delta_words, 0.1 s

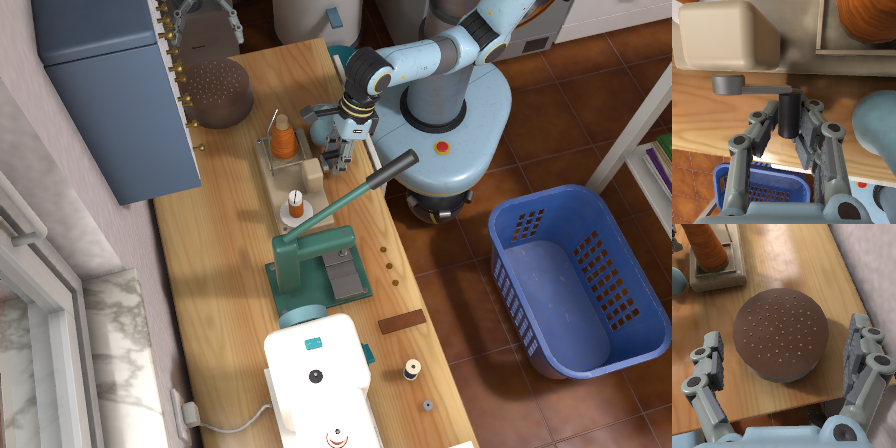R -234 1032 933, 7 59 -80, -99 -4 -11, 104. L 25 1135 712, -24 93 -29, -27 22 94, 7. Camera 1161, 2 89 46, 100 -2 0

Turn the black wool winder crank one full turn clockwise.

R right 0 L up 1 near 1 tipaway 0 open 26
